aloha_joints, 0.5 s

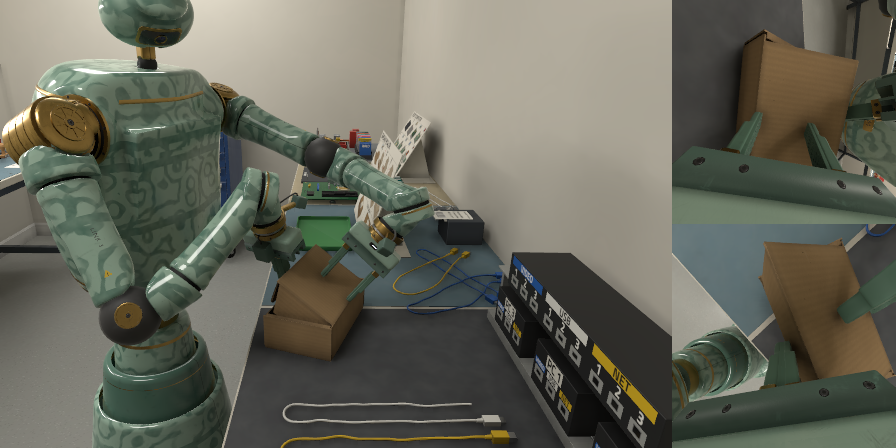R joints 36 14 -45 123 97 -139 40, 363 -15 910, 6 35 -94, 99 -17 0, 0. L joints 78 0 -78 40 150 -127 -3, 477 2 906, -59 -25 -77, -80 7 60, 60. Torso joints 327. Base. Camera 748 -819 1340, -30 89 -34, 94 33 2
[1.367, 0.003, -1.356, 0.705, 2.610, -2.223, -0.052, 0.54, 0.621, 0.237, -0.786, 2.141, 1.688, -2.425, 0.696, 0.00, 0.327, 0.000, 0.000, 0.000]

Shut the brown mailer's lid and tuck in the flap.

[1.359, -0.004, -1.359, 0.691, 2.614, -2.229, -0.055, 0.55, 0.649, 0.231, -0.774, 2.111, 1.700, -2.419, 0.680, 0.00, 0.326, 0.000, 0.000, 0.000]
